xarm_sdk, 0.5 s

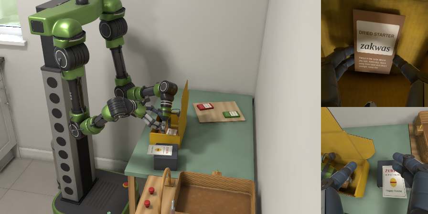R 492 -186 1017, 77 34 -54, 34 -94 -10, 70, tips 0 -44 145, 12 43 147, -12 43 147. L 457 12 825, -1 1 -100, 12 -99 -1, 69, tips 0 43 145, 12 -44 147, -12 -44 147. Base. Camera 954 -1569 1905, -27 83 -49, 95 32 1
right.set_servo_cartesian([491.6, -185.9, 1017.2, -169.4, -56.4, 10.9])
right.set_gripper_position(469)
right.move_thumb(0.0, -43.7, 145.5)
right.move_index(11.5, 43.0, 146.9)
right.move_middle(-11.5, 43.0, 146.9)
left.set_servo_cartesian([457.2, 12.0, 824.8, -179.6, 0.3, 6.9])
left.set_gripper_position(467)
left.move_thumb(0.0, 42.6, 145.0)
left.move_index(11.5, -43.5, 146.7)
left.move_middle(-11.5, -44.0, 146.6)
base.move(0.0, 0.0, 0.0)

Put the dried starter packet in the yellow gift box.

right.set_servo_cartesian([491.6, -185.9, 1017.1, -169.5, -56.4, 11.0])
right.set_gripper_position(468)
right.move_index(11.5, 42.8, 146.9)
right.move_middle(-11.5, 42.8, 146.9)
left.set_servo_cartesian([457.2, 11.9, 819.0, -179.6, 0.1, 6.9])
left.set_gripper_position(548)
left.move_thumb(0.0, 50.7, 145.1)
left.move_index(11.5, -51.1, 147.0)
left.move_middle(-11.5, -51.3, 147.0)
base.move(0.1, 0.1, 0.0)
